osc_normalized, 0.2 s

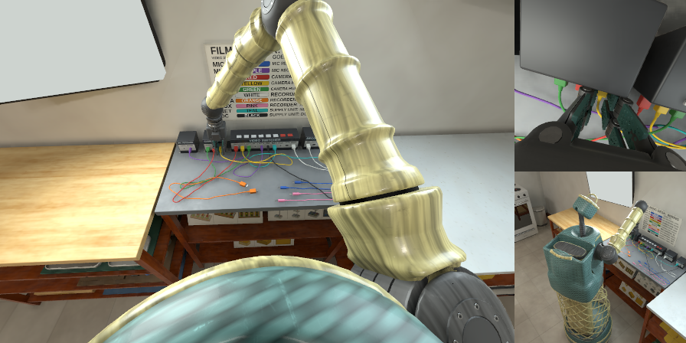R 851 -158 47, 2 0 -100, -36 -93 0, 17. Base. Head -24 49. Camera 122 -32 703, 60 -27 -75, -40 -91 0

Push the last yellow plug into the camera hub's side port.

[0.000, 0.000, 0.000, 0.000, 0.000, 0.000, 0.43, 0.000, 0.000, 0.000, 0.000, 0.000]
